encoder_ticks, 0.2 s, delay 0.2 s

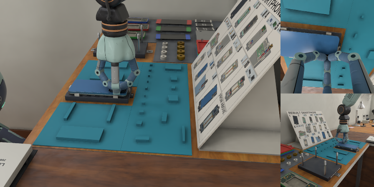R joints 9 21 113 3 35 13, 417 -69 25, 0 0 -100, 92 -40 0, 5, tips 0 -11 132, 9 6 132, -9 6 132. Torso joints 155. Base. Camera 559 -768 399, -11 87 -47, 99 12 0
2149,2282,3335,2080,2447,2190,5,0,-11,132,9,6,132,-9,6,132,155,0,0,2048

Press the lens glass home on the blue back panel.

2148,2294,3337,2081,2433,2144,6,0,-11,133,9,6,133,-9,6,132,155,0,0,2048
